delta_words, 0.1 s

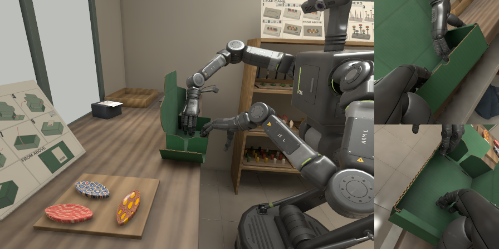R 44 362 917, 2 99 15, -18 15 -97, 94, tips 15 -8 124, 21 101 125, 9 101 125, -13 102 122, -27 100 105. L 125 345 737, -27 94 20, 78 33 -54, 86, tips 15 3 125, 20 -100 125, 4 -96 125, -13 -97 122, -27 -95 107. Base. Camera 1167, 1 35 94, 100 -4 0

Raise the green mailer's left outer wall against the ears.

R right 2 down 14 away 4 tipaway 1 tipright 1 close 1t500499500i500500500m497498501r500500500l500501499 L up 28 near 8 ccw 3 open 3t500503500i502502502m500497500r500497500l499495498 B500500500
